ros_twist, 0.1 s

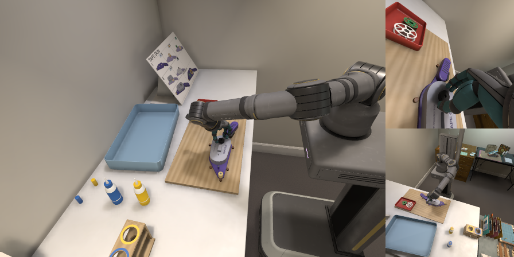R 473 31 65, -1 1 -100, -61 -79 0, 33, tips 13 16 105, 17 62 106, 3 62 105. Base. Camera 372 649 662, 25 -72 -65, -96 -25 -9

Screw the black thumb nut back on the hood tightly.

twist: {linear: {x: -0.002, y: -0.002, z: -0.004}, angular: {x: 0.02, y: 0.07, z: 2.10}}
gripper: {position: 0.033}
thumb: {thumb_x: 0.000, thumb_y: 0.000, thumb_z: 0.000}
index: {index_x: 0.000, index_y: 0.000, index_z: 0.000}
middle: {middle_x: 0.000, middle_y: 0.000, middle_z: 0.000}
cmd_vel: {linear: {x: 0.000, y: 0.000}, angular: {z: 0.00}}
